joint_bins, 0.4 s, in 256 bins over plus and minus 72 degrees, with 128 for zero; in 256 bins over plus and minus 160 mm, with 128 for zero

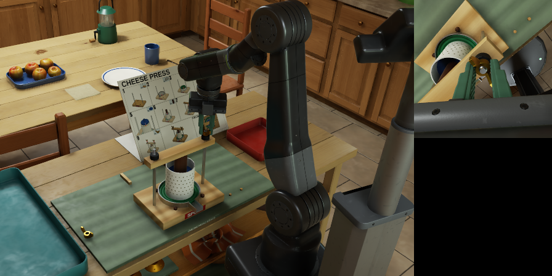R joints -15 24 93 0 62 40, 490 47 253, 0 0 -100, -43 -90 0, 19. Torso joints 537. Base. Camera -659 626 1044, 75 -38 -54, -42 -91 6

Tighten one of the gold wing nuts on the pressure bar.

128 128 129 128 127 217 35 128 128 128 128
